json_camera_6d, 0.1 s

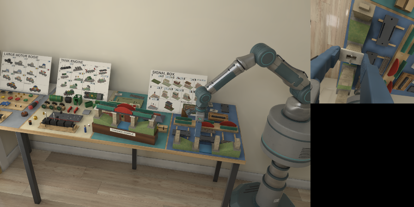R 259 154 1656, -3 81 58, 17 -57 81, 57. Base. Camera 1102, 5 -86 -52
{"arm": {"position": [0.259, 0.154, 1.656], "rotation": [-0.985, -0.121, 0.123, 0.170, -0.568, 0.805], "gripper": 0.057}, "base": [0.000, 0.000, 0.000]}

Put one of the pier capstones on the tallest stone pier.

{"arm": {"position": [0.260, 0.155, 1.657], "rotation": [-0.985, -0.121, 0.123, 0.170, -0.568, 0.805], "gripper": 0.047}, "base": [0.000, 0.000, 0.000]}
